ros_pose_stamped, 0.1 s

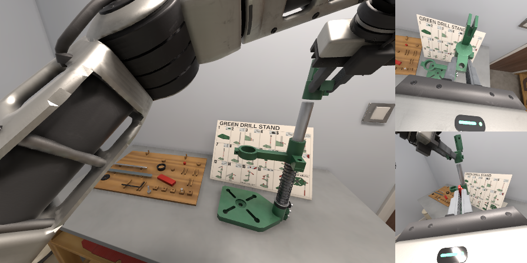R 411 -276 369, 60 80 -3, 80 -60 0, 5. L 511 -101 443, 76 6 -65, 8 -100 0, 22. Base. Head 22 20. Camera 126 36 448, 87 36 -34, 38 -92 0
right_pose: {position: {x: 0.4111, y: -0.2764, z: 0.3693}, orientation: {x: -0.642, y: -0.324, z: -0.622, w: 0.311}}
right_gripper: {position: 0.0048}
left_pose: {position: {x: 0.5112, y: -0.1006, z: 0.4426}, orientation: {x: -0.907, y: -0.039, z: -0.419, w: 0.018}}
left_gripper: {position: 0.0216}
base: {forward: 0.0000, left: 0.0000, turn_left: 0.000}
head: {pan: 0.391, tilt: 0.351}

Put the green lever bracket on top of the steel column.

right_pose: {position: {x: 0.4110, y: -0.2764, z: 0.3694}, orientation: {x: -0.641, y: -0.325, z: -0.622, w: 0.310}}
right_gripper: {position: 0.0004}
left_pose: {position: {x: 0.5101, y: -0.0978, z: 0.4436}, orientation: {x: -0.906, y: -0.038, z: -0.420, w: 0.018}}
left_gripper: {position: 0.0000}
